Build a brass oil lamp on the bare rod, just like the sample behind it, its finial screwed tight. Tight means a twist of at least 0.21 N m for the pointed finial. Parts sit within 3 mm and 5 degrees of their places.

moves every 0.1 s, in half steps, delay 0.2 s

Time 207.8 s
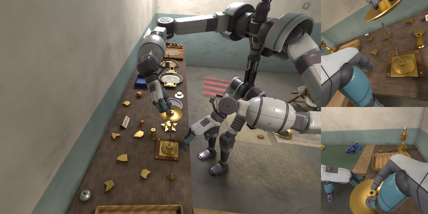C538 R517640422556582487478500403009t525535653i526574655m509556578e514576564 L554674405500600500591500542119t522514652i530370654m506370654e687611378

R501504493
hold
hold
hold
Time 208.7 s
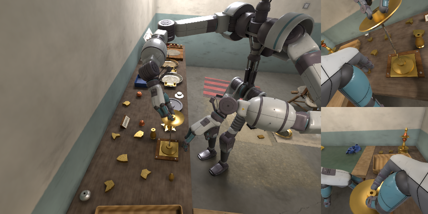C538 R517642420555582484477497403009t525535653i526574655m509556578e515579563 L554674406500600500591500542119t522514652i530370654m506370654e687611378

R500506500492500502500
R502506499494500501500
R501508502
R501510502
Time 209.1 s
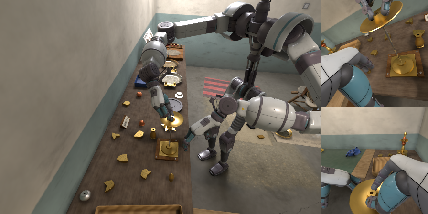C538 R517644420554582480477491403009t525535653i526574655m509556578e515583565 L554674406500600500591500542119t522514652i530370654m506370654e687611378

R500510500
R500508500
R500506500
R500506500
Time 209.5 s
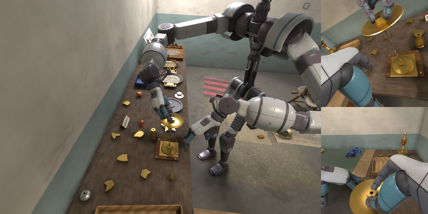C538 R517646420554581480477491403009t525535653i526574655m509556578e515585565 L554674406500600500591500542119t522514652i530370654m506370654e687611378

hold
hold
hold
R501510502
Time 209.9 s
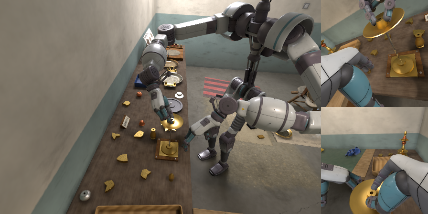C538 R517647420554581480477491403009t525535653i526574655m509556578e516586565 L554674406500600500591500542119t522514652i530370654m506370654e687611378

R500526500e502514495
R500548500e507526490
R500562500e511538491
R500572500e513548490
R500580500e514552487
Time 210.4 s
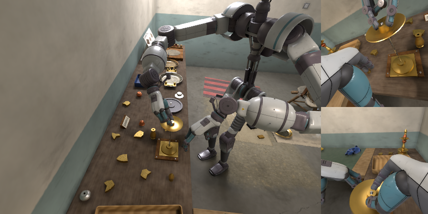C538 R517655420554581480477491403009t525535653i526574655m509556578e517591563 L554674406500600500591500542119t522514652i530370654m506370654e687611378

R500580500e516552486
R497574499e519548485
R500576500e523550483
R500580500500500500500e523552483
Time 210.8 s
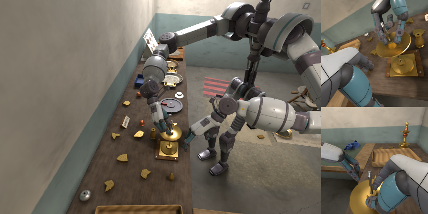C538 R517672420555581480477491403009t525535653i526574655m509556578e521602560 L554674406500600500591500542119t522514652i530370654m506370654e687611378

R500572500e521546484
R500558500e517536485
R497536499e513522490
R503528501t502522494i502480492e510516493
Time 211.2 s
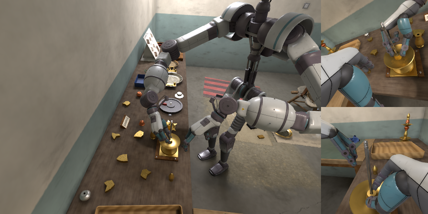C538 R517689420555581480478492403009t525535653i526574655m509556578e526613557 L554674406500600500591499542119t522514652i530370654m506370654e687612378

R502514499t500508498i500493498
Rt500500499i500501500
Rt501500500
Rt501500500i501501500
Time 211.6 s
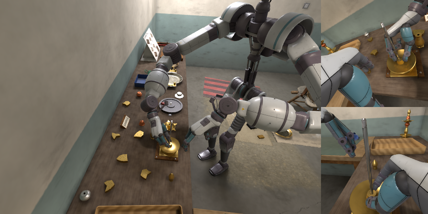C538 R517694420555581480478491403011t525534653i525574655m509556578e527615556 L554674406500600500591500542119t522514652i530370654m506370654e687611378

Ri500501500
Rt500498500i500503500
Rt499495500i499509500m500499504
Rt497492500i497510500m500499507
Rt497496500m500500507
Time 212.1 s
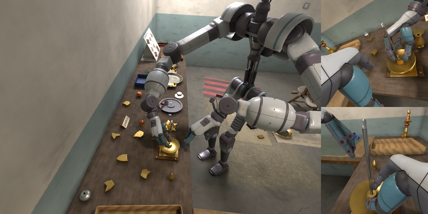C538 R517694420555581480477491403016t525530653i525580655m509555579e527615556 L554674406500600500591500542119t522514652i530370654m506370654e687612378

Rt497498500m500500508
Rt497500500m500500507
Rt497500500m500500503
R500496500t496500500m500500503
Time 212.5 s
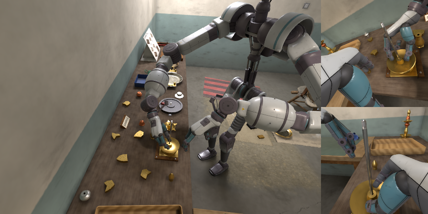C538 R517693420555581480477491403023t523527653i523587655m509554590e527615556 L554674406500600500591500542119t522514652i530370654m506370654e687612378

R498492501
R498492501t497500500
Rt500501500
Rt502502500
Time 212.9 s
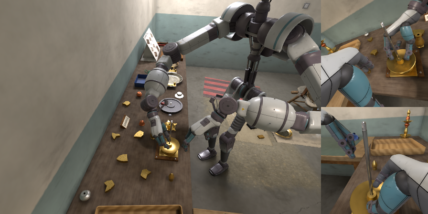C538 R517692420555581480477491403023t520527653i523587655m509554592e526614556 L554674406500600500591500542119t522514652i530370654m506370654e687612378

hold
R497498499
R486492502
R468484506
R439472515
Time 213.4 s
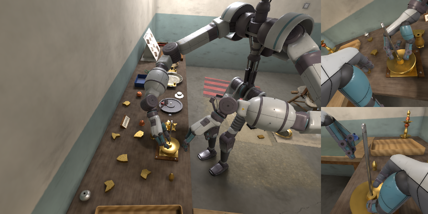C538 R516692420555581480478491403021t521529653i523587655m509554592e526614556 L554674406500600500591500542119t522514652i530370654m506370654e687612378

R418462522t500499500i499501500
R405456533503504501500t500496500i499504500e486466502
R404454544504508500500t500492500i499508500e480460514
R408456558506512499500t500493500i499507499e477462532
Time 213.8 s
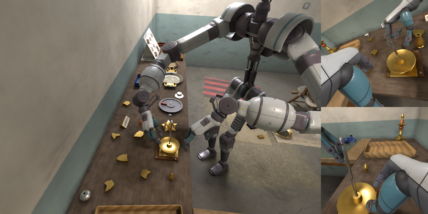C538 R500684425554581480476492403023t521528653i522588655m509554593e525610556 L554674406500600500591500542119t522514652i530370654m506370654e687612378

R416462572506512499500e477466546
R425474585506512499500e479472560
R438490590507512497500e484482567
R474536569505510497500e495508551
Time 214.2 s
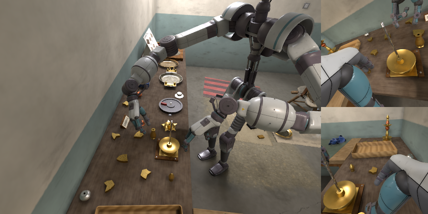C538 R481676440553582478468496405033t521521653i521595654m509554593e520602566 L554674406500600500591500542119t522514652i530370654m506370654e687611378

R506570537504508498500
R520568511
R517544499502502499500
R509520496
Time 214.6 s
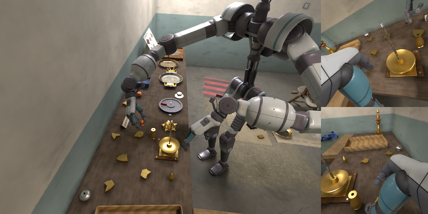C538 R480687450553582478462499407033t521521653i521595654m509554593e520607573 L554674406500600500591500542119t522514652i530370654m506370654e687612378

R504508498
hold
hold
R515506495
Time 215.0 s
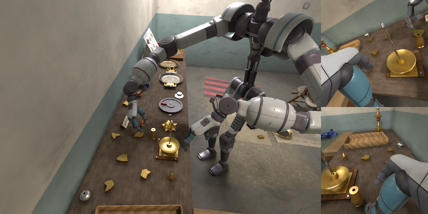C538 R481689449553582478462500408033t521521653i521595654m509554593e521608572 L554674406500600500591500542119t522514652i530370654m506370654e687611378

R530512488
R543520484
R549528482e503508503
R545540484e506514495
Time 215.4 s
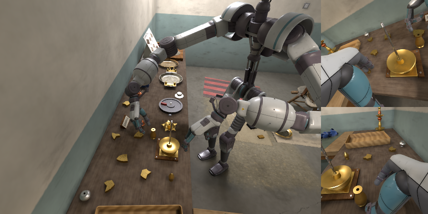C538 R486692447553582478462500408033t521521653i521595654m509554593e522609573 L554674406500600500591500542119t522514652i530370654m506370654e687612378

R535544486
R520540491
R509528496
R504514498
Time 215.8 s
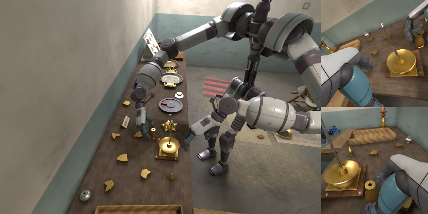C538 R494700444553582478462500408033t521521653i521595654m509554593e524614572 L554674406500600500591500542119t522514652i530370654m506370654e687612378

hold
hold
hold
Rt500503500i500499500
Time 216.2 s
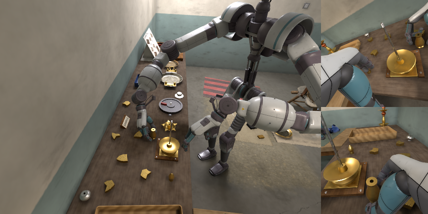C538 R494702444553582478462500408033t521521653i521595654m509554593e524615571 L554674406500600500591500542119t522514652i530370654m506370654e687611378

Rt500507500i500496500
Rt500506500
Rt500505500i500496500
Rt500504500i500496500
Rt500504500i500496500
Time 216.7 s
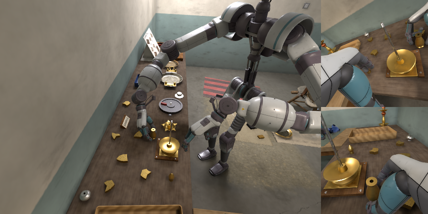C538 R494702444553582478462500408026t521527653i522592654m509554593e524615571 L554674406500600500591500542119t522514652i530370654m506370654e687611378

Rt500499500i500496501
Ri500496501
Ri501495500
Ri501493500
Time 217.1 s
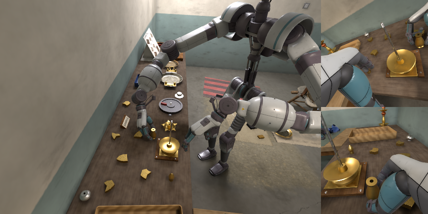C538 R494702444553582478462500408022t521528654i522588655m509554593e524615571 L554674406500600500591500542119t522514652i530370654m506370654e687611378

Ri501493500
Rt500505499i500495499
Rt501514497i501489496m500500497
Rt502521495i503483494m500499496
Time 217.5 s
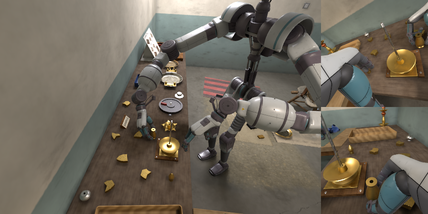C538 R494702444553582478462500408021t521527653i523582656m509554593e524615571 L554674406500600500591500542119t522514652i530370654m506370654e687611378

Rt502522495i503481494m500500496
Ri503480494m500500496
Rt502521495i503479494m500500496
Rt502522495m500500496
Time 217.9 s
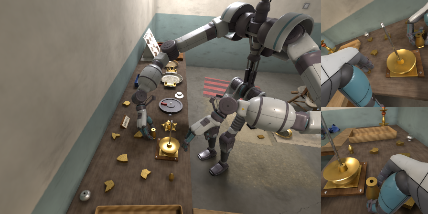C538 R494702444553582478462500408017t521530653i523581654m509554588e524615571 L554674406500600500591500542119t522514652i530370654m506370654e687611378

Ri504478493m500500496
R500496500t503523494m500500496
R500480500m500500496
R500458500m500501497
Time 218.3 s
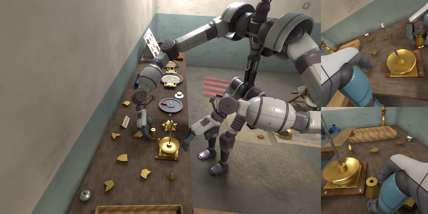C538 R494702444553582478462500408017t520530653i523582655m509554583e524615571 L554674406500600500591500542119t522514652i530370654m506370654e687611378

R499424498500498500500e477450522
R504398498500496500500e471434524
R506378495500494500500e472426521
R511372491500492500500e475424514
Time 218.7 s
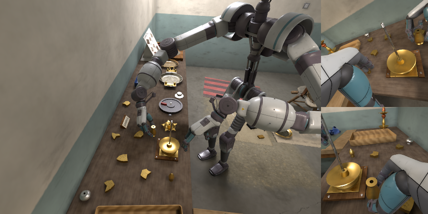C538 R494691444553582479462500407017t520531653i524582655m509555579e520606575 L554674406500600500591500542119t522514652i530370654m506370654e687612378

R515372484500490500500e479428503
R521374479501488497500e482432495
R526376470501488497500t505522494m500501499e485434487
R535384462500490500500e487436477
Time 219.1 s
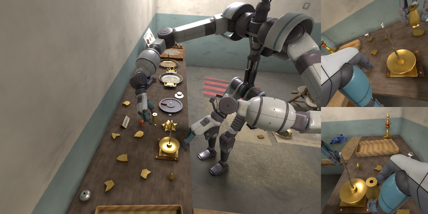C538 R497664441554582482468500405017t520531653i524582655m509555579e515590577 L554674406500600500591500542119t522514652i530370654m506370654e687611378

R551396448500490500500e493442466
R561414437499492498500e498452453
R567460434499494498500e504476446
R560502439500496500500e507498448
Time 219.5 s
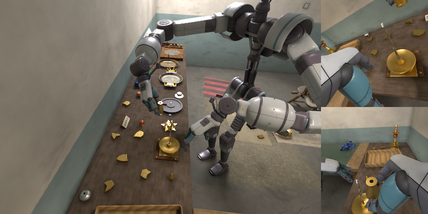C538 R506640432555582486476500403018t521531653i524582655m509556579e513577570 L554674406500600500591500542119t522514652i530370654m506370654e687611378

R542520457e507510462
R520518477e503510479
R506506493
hold
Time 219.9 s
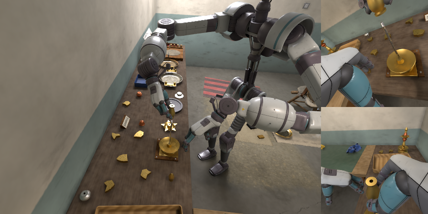C538 R518640420556582488478500402018t521531653i524582655m509556579e515577562 L554674405500600500591499542119t522514652i530370654m506370654e687612378

hold
hold
hold
R500502500
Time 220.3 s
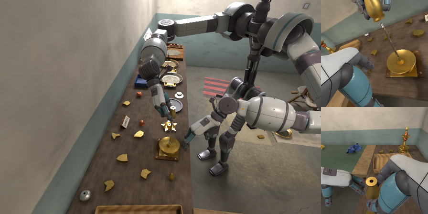C538 R518641420556582487478500403018t521531653i524582655m509556579e515578562 L554674406500600500591500542119t522514652i530370654m506370654e687611378

R500506500
R502508499
R502508499
R500508500
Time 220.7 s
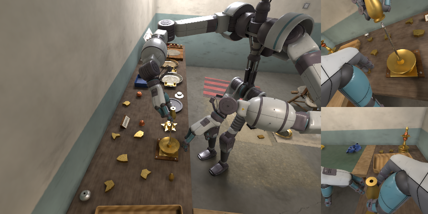C538 R518642420556582487478500403018t521531653i524582655m509556579e515579561 L554674406500600500591500542119t522514652i530370654m506370654e687611378

R500510500
R500510500
R501510502
R501508502
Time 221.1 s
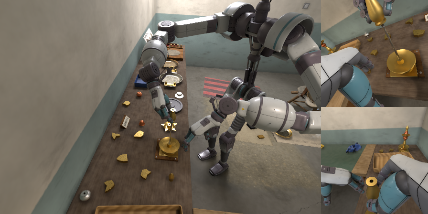C538 R518644419556582487478500403018t521531653i524582655m509556579e515580561 L554674406500600500591500542119t522514652i530370654m506370654e687611378

R500506500
R500502500
R500500500
hold
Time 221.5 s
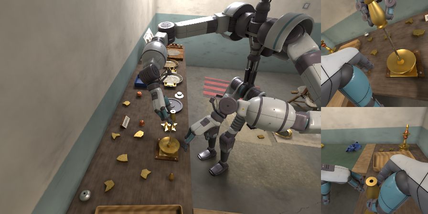C538 R518647420556582487478500403018t521531653i524582655m509556579e516582561 L554674406500600500591500542119t522514652i530370654m506370654e687611378

hold
R500510500t505523494
R500528500e502514495
R501552502e506528493
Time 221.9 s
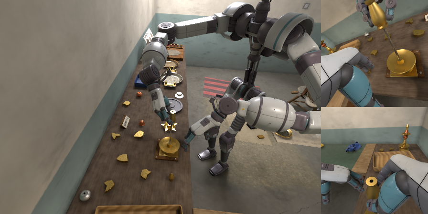C538 R518648420555582487478500403018t522531653i524582655m509556579e516582561 L554674406500600500591500542119t522514652i530370654m506370654e687611378

R500570500e511542491
R500580500e514552487
R500584500e516554486
R500584500e517554485
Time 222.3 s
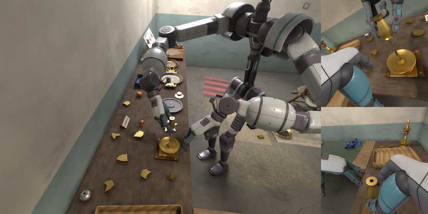C538 R518662420556582487478500402018t523530653i524581655m509556579e518591559 L554674406500600500591500542119t522514652i530370654m506370654e687611378

R499582498e519552485
R502574499e519546485
R500562500e516540486
R499542498e513526490
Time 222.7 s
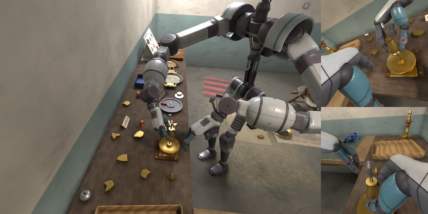C538 R518680420556582487478500402018t523530653i524581655m509556579e522603555 L554674406500600500591500542119t522514652i530370654m506370654e687611378

R502530499t502517496i502483495e507518492
R500512500t501506499i501494499
Rt500500499i500501500
Rt501500500
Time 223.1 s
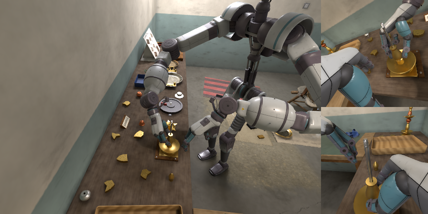C538 R518688420556582487478500403019t522530653i524582655m509556579e524607554 L554674406500600500591500542119t522514652i530370654m506370654e687612378

Rt501500500i500501500
Rt501500500
Rt501498500i500502500
Rt500494500i499508500m500499504
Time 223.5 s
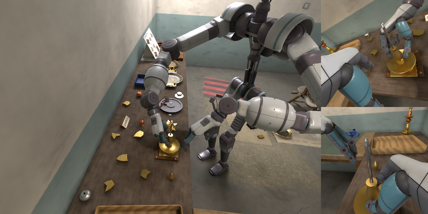C538 R518687420556582487478500403022t522527653i524584655m509556579e524607554 L554674406500600500591500542119t522514652i530370654m506370654e687612378

Rt499491500i498512499m500498509
Rt499494500m500498509
Rt499498500i499504500m500500508
Rm500500505
Rm500500504
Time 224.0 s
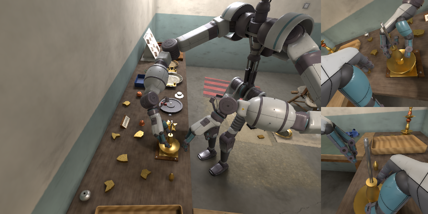C538 R518687420556582487478500403035t522520653i522596654m509554588e524607554 L554674406500600500591500542119t522514652i530370654m506370654e687612378

hold
hold
R483492506
R462482518
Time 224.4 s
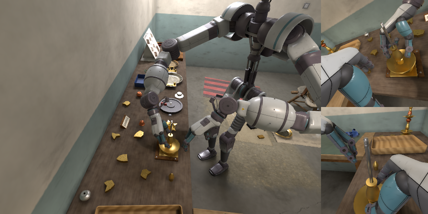C538 R518687420556582487478500403034t521520653i522595655m509554592e524607554 L554674406500600500591500542119t522514652i530370654m506370654e687612378

R437472540
R424466566t500499500i500502500e482480543
R425468590t500497500i500504500e478476567
R434470605500502500500e480480586
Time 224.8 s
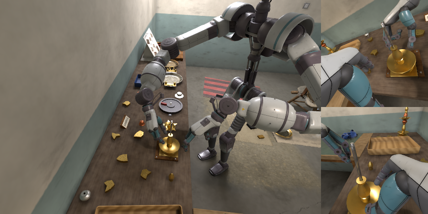C538 R506682428555582487478500403035t521520653i522596655m509554593e522605560 L554674406500600500591500542119t522514652i530370654m506370654e687612378

R446480617501508497500e482484609
R454478620499518498500e484476628
R461486626500528500500e492472645
R466484628500536500500e502464649
